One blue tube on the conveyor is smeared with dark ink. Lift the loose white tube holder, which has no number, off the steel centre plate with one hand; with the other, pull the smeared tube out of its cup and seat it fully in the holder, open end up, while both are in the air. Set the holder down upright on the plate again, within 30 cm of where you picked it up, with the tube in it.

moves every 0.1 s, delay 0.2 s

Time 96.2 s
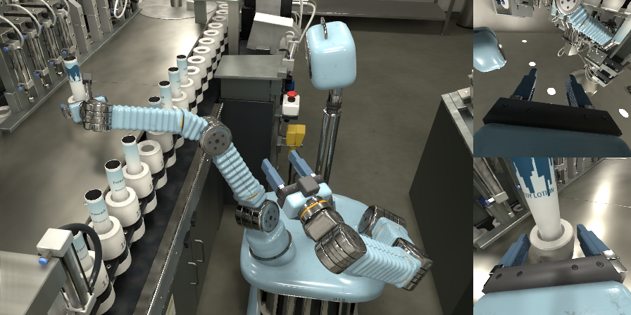C536 R382644515448530580584500555094e482659493 L522628424456476587411500455058e601692404

R523471475498498499500
R523472476
R520476478499499499500
R515481481
R511486485
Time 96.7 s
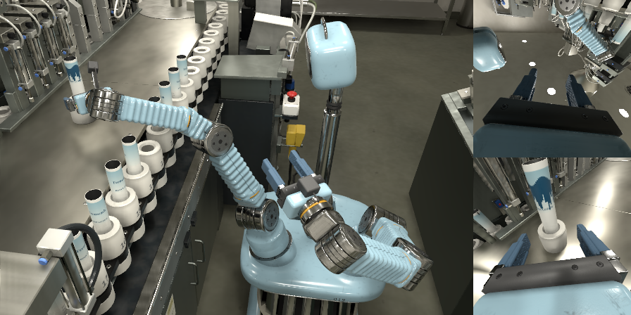C536 R392632503446534577582500558094e481659489 L522628424456476587411500455058e601692404

R507490489
R504494495
hold
hold
hold
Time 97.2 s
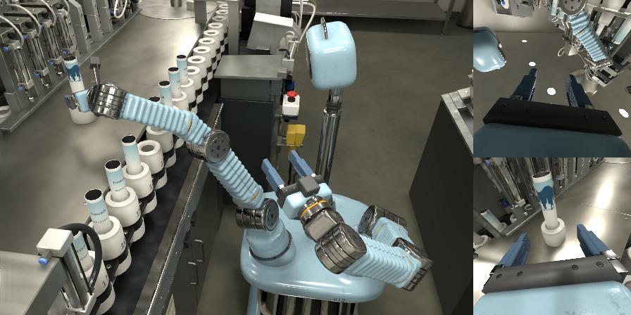C536 R395628498446534577582500558094e480660484 L522628424456476587411500455058e601692404

hold
hold
hold
hold
hold
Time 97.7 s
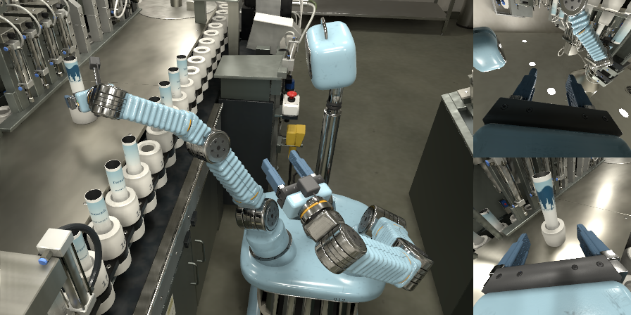C536 R395628498446534577582500558094e480660484 L522628424456476587411500455058e601692404

hold
hold
hold
hold
hold
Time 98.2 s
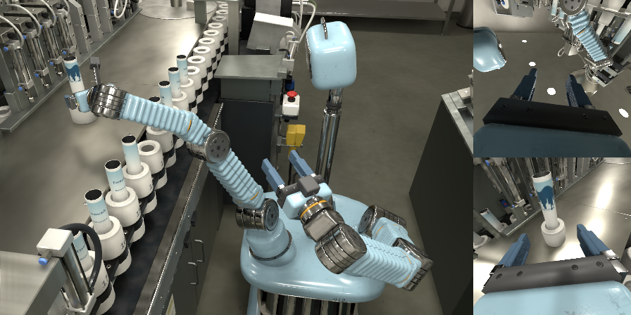C536 R395628498446534577582500558094e480660484 L522628424456476587411500455058e601692404

done
